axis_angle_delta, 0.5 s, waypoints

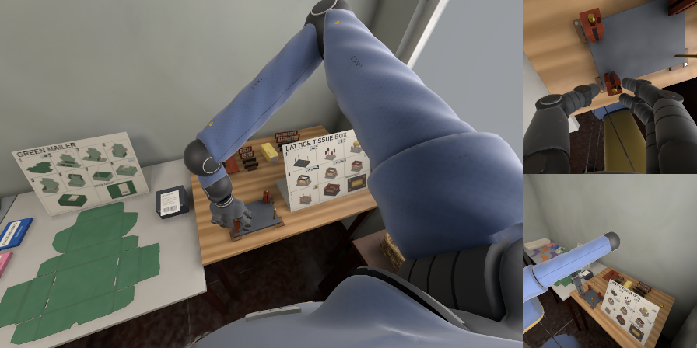R 493 -50 912, 2 -9 -100, -36 -93 8, 35, tips 0 -29 176, 15 29 178, -15 27 178. Base. Head -19 48. Camera 131 -30 1587, 63 -22 -75, -33 -94 0

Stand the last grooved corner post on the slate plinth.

position: -0.1 0.0 3.0; rotation: 0.48 0.52 -0.70 0.2; gripper: 3.5; thumb: 0.0 0.0 0.0; index: 0.0 0.0 0.0; middle: 0.0 0.0 0.0
base: 0.0 0.0 0.0
head: 0.3 -0.2
